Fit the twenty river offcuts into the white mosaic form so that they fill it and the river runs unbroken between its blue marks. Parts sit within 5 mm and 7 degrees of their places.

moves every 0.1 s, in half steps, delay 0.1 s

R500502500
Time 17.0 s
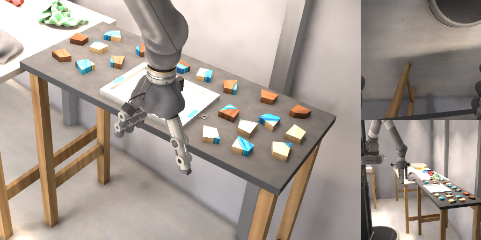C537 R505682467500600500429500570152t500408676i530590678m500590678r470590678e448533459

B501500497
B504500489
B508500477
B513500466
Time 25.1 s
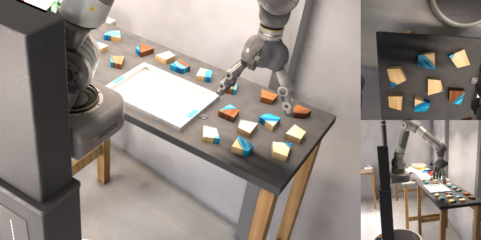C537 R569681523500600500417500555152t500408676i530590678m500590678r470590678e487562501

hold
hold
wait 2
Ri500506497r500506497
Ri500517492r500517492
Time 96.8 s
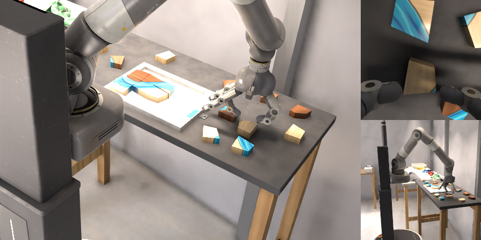C537 R573720552500600500407500537047t500464658i530625657m500534660r470625657e519583507

R500512500
R500520500
R500526500
R498528499
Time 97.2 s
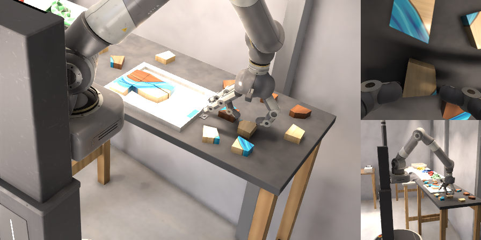C537 R573723552500600500407500537047t500464658i530625657m500534660r470625657e520584507

R498526499
R500518500t500499500
R500512500t500501500i500499501m500497499r500498502
R500508500t500502500i500500499m500497500r500499500
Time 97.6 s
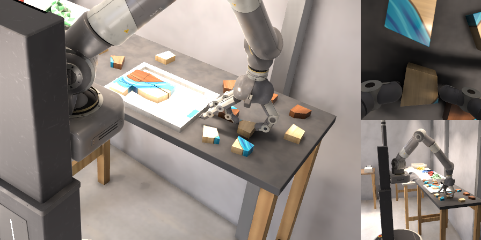C537 R573728552500600500407500537047t500464658i530625657m500534660r470625657e522587508

Rt500504500m500495500
Rm500495500r500501499
Rt500503499i500503497
Rt500503499i500504496m500498499
Rt500505498i500502498m500495498r500495504
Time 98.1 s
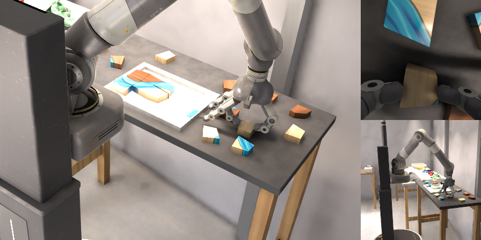C537 R573728552500600500407500537041t500466659i530620661m500530660r470625656e523587508

Rt500507497i500498502m500491496r500493506
Rt500507497i500495504m500490496r500493506
Rt500508497i500493505m500489496r500492506
R500500500i500493505r500492506
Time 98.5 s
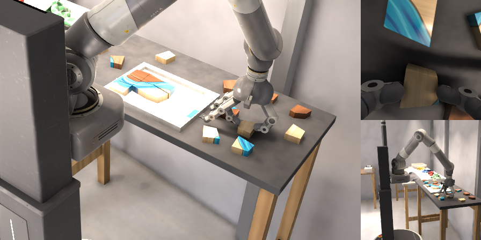C537 R573728552500600500407500537040t500467658i530616665m500530660r470618662e523587508

R499494502i500493505r500492506
R499482502500502500500i500493505r500492505
R496470502500504500500i500495503r500492505
R484462507500514500500i500499501r500492505
